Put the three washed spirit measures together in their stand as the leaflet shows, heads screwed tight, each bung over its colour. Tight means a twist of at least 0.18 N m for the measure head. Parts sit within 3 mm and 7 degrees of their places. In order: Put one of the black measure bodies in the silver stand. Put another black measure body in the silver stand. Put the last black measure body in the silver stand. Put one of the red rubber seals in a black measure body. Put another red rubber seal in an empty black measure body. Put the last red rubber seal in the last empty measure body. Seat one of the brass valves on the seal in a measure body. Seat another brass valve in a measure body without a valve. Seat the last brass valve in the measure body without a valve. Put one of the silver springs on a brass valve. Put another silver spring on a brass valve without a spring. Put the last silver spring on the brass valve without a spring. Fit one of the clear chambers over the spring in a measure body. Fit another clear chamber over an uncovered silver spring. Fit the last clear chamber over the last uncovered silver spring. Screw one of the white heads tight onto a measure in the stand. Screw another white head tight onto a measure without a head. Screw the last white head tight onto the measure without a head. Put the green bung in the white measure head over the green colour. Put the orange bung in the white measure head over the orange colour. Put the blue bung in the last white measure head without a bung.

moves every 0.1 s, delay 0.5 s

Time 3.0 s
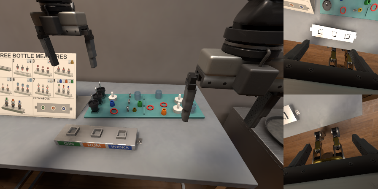C533 R534544294500600500599500488110e601500269 L448532338500600500599500488110e404491282 E507533

hold
B496500505
B485500519
B472499537
R498499497 L498498496 B461498552
L498499497 B454498560
B452498562
R500500500 B456497558
B465498547
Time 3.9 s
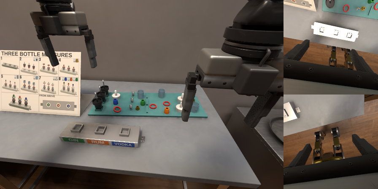C533 R534545294500600500599500488110e601500269 L448532337500600500599500488110e404490282 E507533

B476499532
B490500515
L501501502 B505500509
R502501502 L502501503 B519500518
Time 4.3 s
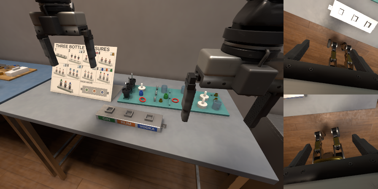C532 R534544295500600500599500488110e601501270 L448532337500600500599500488110e404491283 E507533

B530501535
R499500502 L499501502 B540502550
R498500501 L498500500 B548502560
B554503566
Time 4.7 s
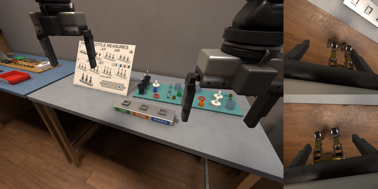C532 R534544295500600500599500488110e601501270 L448532337500600500599500488110e404491283 E507533

B556504569
B555504568
L498500500 B551503564
B544502555
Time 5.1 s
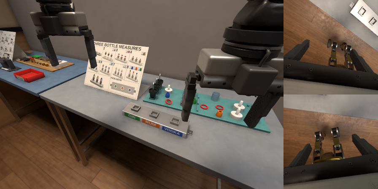C532 R534544295500600500599500488110e601501270 L448532337500600500599500488110e404491283 E507533

L500500499 B534502543
B523501530
L501499498 B511500515
R501499498 L502499499
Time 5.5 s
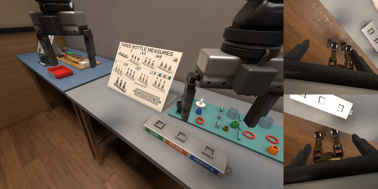C533 R534545295500600500599500488110e601500269 L448532337500600500599500488110e404491282 E507533

hold
hold
hold
hold
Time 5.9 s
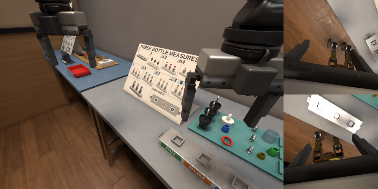C533 R534545295500600500599500488110e601500269 L448532337500600500599500488110e404491282 E507533

hold
hold
E489502
E465505
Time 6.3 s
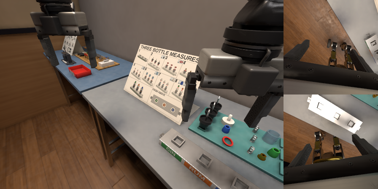C533 R534544295500600500599500488110e601500269 L448532338500600500599500488110e404491282 E507533

E432509
E400514
E377517
E367519
E371518
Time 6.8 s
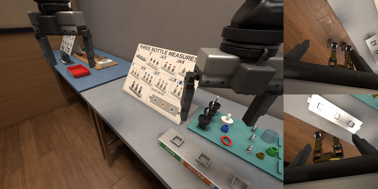C533 R531544296500600500600500492110e599500274 L443532335500600500600500492110e401490278 E504533

E390515
E421511
hold
hold
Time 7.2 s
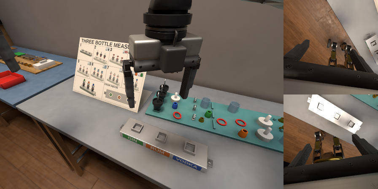C537 R490542304500600500589500546110e559499321 L395530290500600500589500546110e389489220 E473538

hold
hold
hold
hold
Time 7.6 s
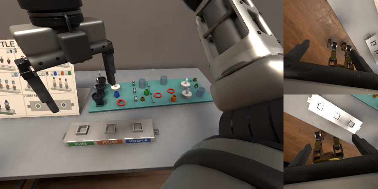C540 R466542298500600500569500572110e526498336 L380529254500600500569500572110e398488186 E454540

hold
R495505513500500500460
R488511527500500500460
R481518542500500500460
R477522553500500500485
R475524558e496517506
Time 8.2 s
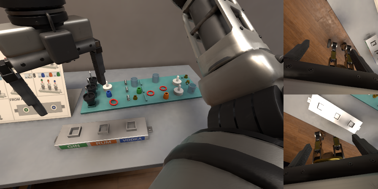C540 R465541297500600500568500574110e524498337 L380529252500600500567500574110e399488184 E453541

R474524559e491514504
R474523559e486513502
R476523555
R482523541
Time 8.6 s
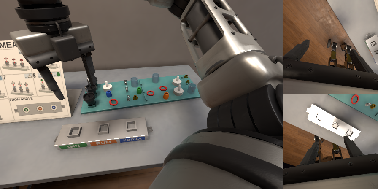C540 R457549314500600499567500574062e523505340 L380529252500600500567500574110e399488184 E453541

R489520525
R495511511
R498503503
hold
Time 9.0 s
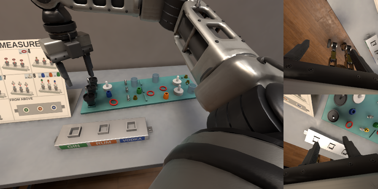C540 R446559340501600499568500574062e517511341 L380529252500600500567500574110e399488184 E453541

hold
hold
R500500500
R500507499
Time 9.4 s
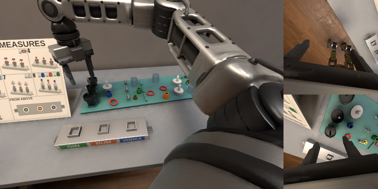C540 R443564346500600500567500574062e515514342 L380529252500600500567500574110e399488184 E453541

R500519499
R500533499
R500545499
R500545500e500518503
R500534500e498510501
R500519500e499505500
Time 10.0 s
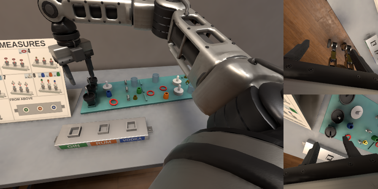C540 R443567346500600500568500574062e515516342 L380529252500600500567500574110e399488184 E453541

R500508500e500503500
Re502503501
hold
hold
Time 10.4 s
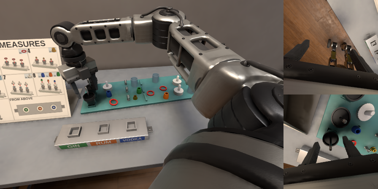C540 R443585346500600500568500574062e515523343 L380529252500600500567500574110e399488184 E453541

hold
R500500500500500500480
hold
hold
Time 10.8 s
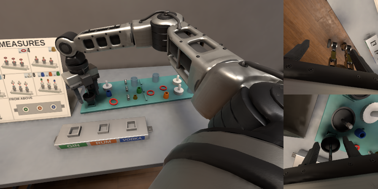C540 R443588346500600500568500574062e515525343 L380529252500600500568500574110e399488184 E453541

hold
R500493500
R500480499
R499469492
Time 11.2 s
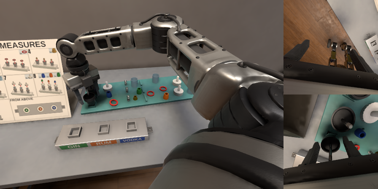C540 R443589346500600500567500574046e515525343 L380530252500600500567500574110e399488184 E453541

R499464479500501500500
R498469463500502500500e496480495
R497481448500503500500
R497491440500503500500
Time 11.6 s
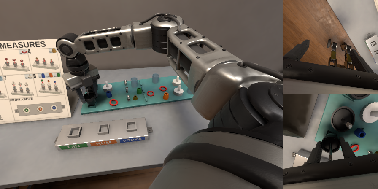C540 R443586346500600500567500574046e515523343 L380530252500600500567500574110e399488184 E453541

R497495441500503500500
R497499452499502500500
R498506469499502500500
R499508484
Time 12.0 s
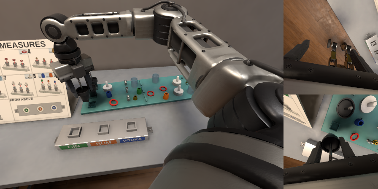C540 R442572334499600500569500572046e514515342 L380529252500600500567500574110e399488184 E453541

R500505495
hold
hold
hold
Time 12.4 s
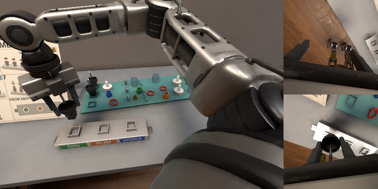C540 R441571311500600500572500569046e508514339 L380529252500600500567500574110e399488184 E453541

R500511500
R501522500e498507501
R501522500
R500515500500500500500
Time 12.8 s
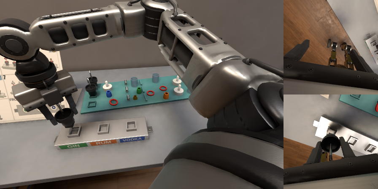C540 R441573309499600500573500569046e507514339 L380529252500600500567500574110e399488184 E453541

R500511499
R500508500500500500514
R500504500
hold
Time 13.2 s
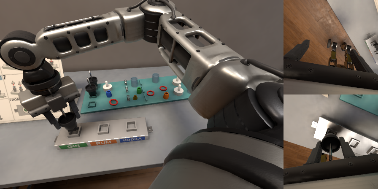C540 R442580309500600500573500569046e507517339 L380529252500600500567500574110e399488184 E453541

hold
hold
hold
R500486500
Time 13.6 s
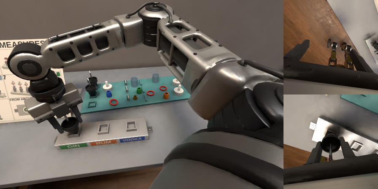C540 R442584309500600500573500569060e506519340 L380529252500600500567500574110e399488184 E453541

R500470501500499500500
R502455505500495500500
R505448511500489500500e512477498
R511458528500477500500
R516475545500465500500
R514490559500459499500
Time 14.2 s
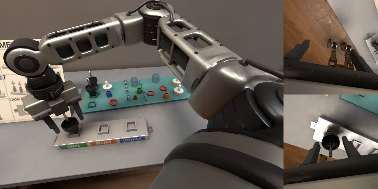C540 R441577309500600500572500569060e507516339 L380529252500600500567500574110e399488184 E453541

R507498564501458499500
R496500564501459500500e500507502
R487501562501459500500e486504498
R484504560501461500500e477504495
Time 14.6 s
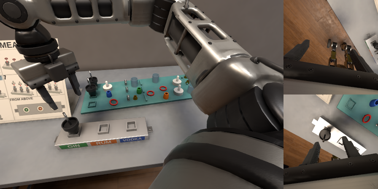C540 R446559321499600500545501589060e515511341 L380529252500600500567500574110e399488184 E453541

R483507557501463500500
R485517552501463500500
R487530544501463500500
R489542534502466500500
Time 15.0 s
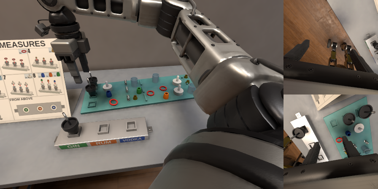C540 R444559352500600499477501597060e516515342 L380529252500600500567500574110e399488184 E453541

R493551521502474501500
R496551510501483501500
R498539504501492500500
R499523501
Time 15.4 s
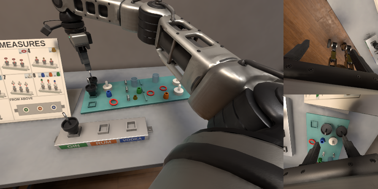C540 R439566371500600498434502575060e502520338 L380529252500600500567500574110e399488184 E453541

R499510499
hold
hold
R500500501500500500482
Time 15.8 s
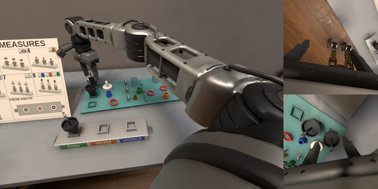C540 R437585377500600499416501554060e497530336 L380529252500600500567500574110e399488184 E453541

hold
hold
hold
R499499499
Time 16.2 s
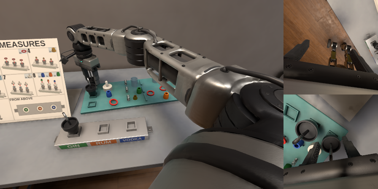C540 R437588376500600500416500554060e497531337 L380529252500600500567500574110e399488184 E453541

R499490499
R500477500
R504463497e509478502
R508455493
R516465486500501500500
R523483479
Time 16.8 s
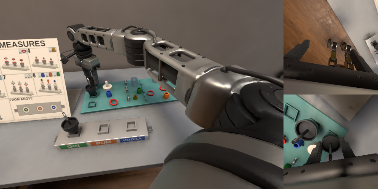C540 R437586376500600500416500554046e497531336 L380529252500600500567500574110e399488184 E453541

R528494474499501500500
R530498465499502500500
R530500456e543497508
R525501448499502500500
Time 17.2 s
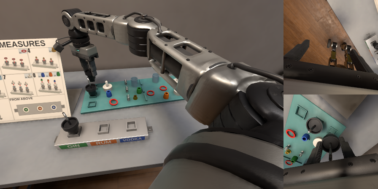C540 R439571374500600500416500554046e504522339 L380529252500600500567500574110e399488184 E453541

R519502441
R515502439499501499500
R513502438499502499500e507497500
R512502439e500494499
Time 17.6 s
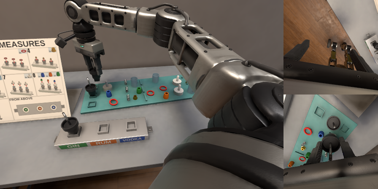C540 R452568361499600501417499556046e524520345 L380529252500600500567500574110e399488184 E453541

R512502442499501500500
R509506455499501500500
R505511472499501500500
R502510486
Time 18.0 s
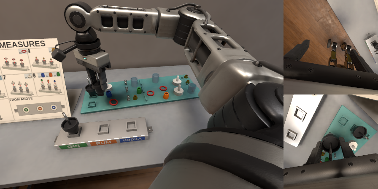C540 R460569336500600501418499557046e531520345 L380529252500600500567500574110e399488184 E453541

hold
hold
R500511500500501500500
R500522500
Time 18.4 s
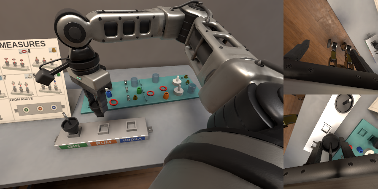C540 R465572313500600500419499559046e530519345 L380529252500600500567500574110e399488184 E453541

R500522501
R500516501
R500511500
R500508500500500500514
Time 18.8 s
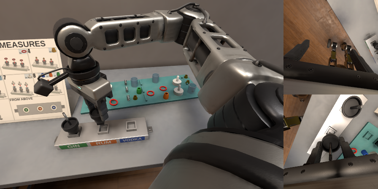C540 R465575312500600500420500560046e529521345 L380529252500600500567500574110e399488184 E453541

hold
hold
hold
R500500500
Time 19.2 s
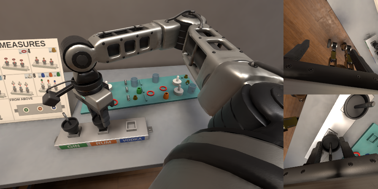C540 R465582312500600500420500560046e529524346 L380529252500600500567500574110e399488184 E453541

hold
hold
R500487500500501500500
R499472501500503500500e501484498
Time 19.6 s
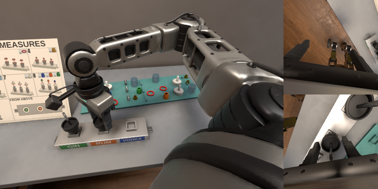C540 R465584312500600500420500560060e529525346 L380529252500600500567500574110e399488184 E453541

R496457507500508500500
R492448515500514499503
R486453529500516499500
R479466542500516500500
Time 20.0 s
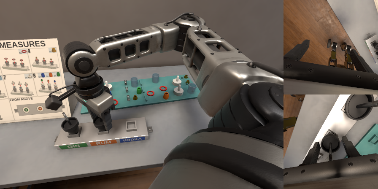C540 R465582312500600500420500560060e529524346 L380529252500600500567500574110e399488184 E453541

R474485551500517500500e487493497
R472501555500517500500
R472512556501516500500
R473521555501516500500
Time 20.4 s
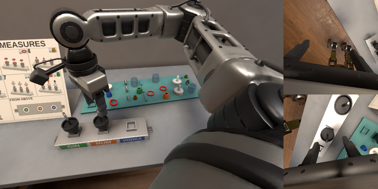C540 R462563317500600500430500572063e528515344 L380529252500600500567500574110e399488184 E453541

R475531550501517500500
R479541543501516500500
R486549528501512500500e482520498
R493551514501507501500e493519500
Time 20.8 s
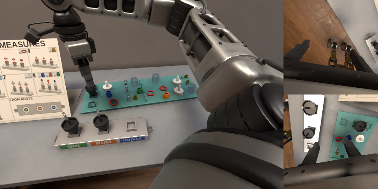C540 R451558339500600499451501587063e521515343 L380529252500600500567500574110e399488184 E453541

R498541505502503501500
R500527501
R500513500
hold
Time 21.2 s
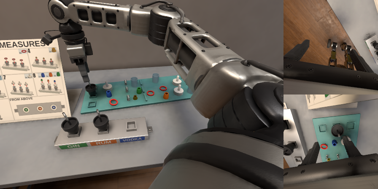C540 R441575360501600499474502597063e510523342 L380529252500600500568500574110e399488184 E453541

R500501500500500500500
hold
R500500500500500500480
hold
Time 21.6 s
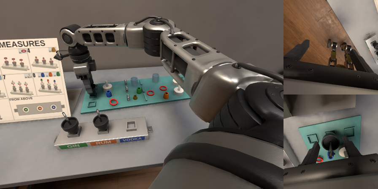C540 R440587361500600500477500597063e509528342 L380529252500600500567500574110e399488184 E453541

hold
hold
R500497500
R500486500
R502473498
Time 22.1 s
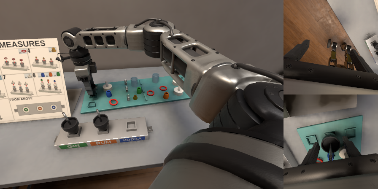C540 R440588361500600500477500597046e509528342 L380529252500600500567500574110e399488184 E453541

R512465488
R523465477500501500500
R536476466499502500500e540486507
R544487458499502499500e546492506
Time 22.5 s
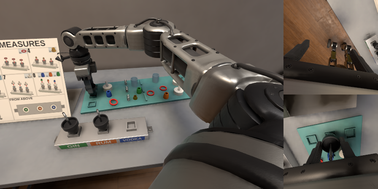C540 R440585361500600500477500597047e510527342 L380529252500600500567500574110e399488184 E453541

R548493454499502499500e547496503
R548494453e545498500
R548494453499502499500e542500498
R548494453e538501496
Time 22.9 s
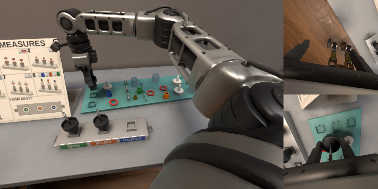C540 R449572352499600501478499598047e522520344 L380529252500600500567500574110e399488184 E453541

R546496455499502499500e535503495
R541500460e530503494
R528510473499501499500
R514517486499501499500
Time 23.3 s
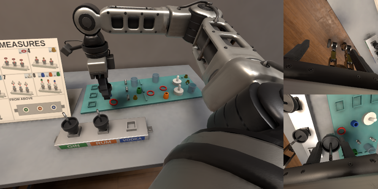C540 R470569332499600501481499598047e541519345 L380529252500600500567500574110e399488184 E453541

R505513494
hold
hold
R500500500
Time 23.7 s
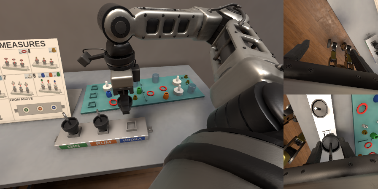C540 R487569316500600501483499599047e554521343 L380529252500600500567500574110e399488184 E453541

R500502501
R500512501
R500521501
R500521501
R500516500
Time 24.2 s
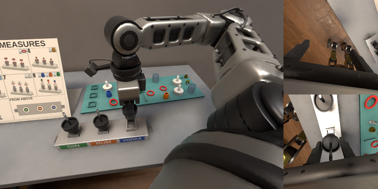C540 R489573315500600500483500599047e555522342 L380529252500600500567500574110e399488184 E453541

R500511499
R500508500500500501513
hold
R500501500
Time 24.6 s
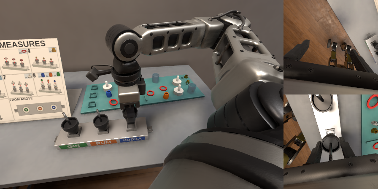C540 R489580315500600500484500599047e555525343 L380529252500600500567500574110e399488184 E453541

hold
hold
hold
R500486500
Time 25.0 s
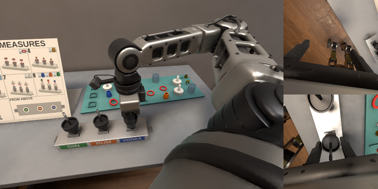C540 R489584315500600500484500599060e555526343 L380529252500600500567500574110e399488184 E453541

R503473502500500499491
R513473510
R525481521500500500500
R533494536
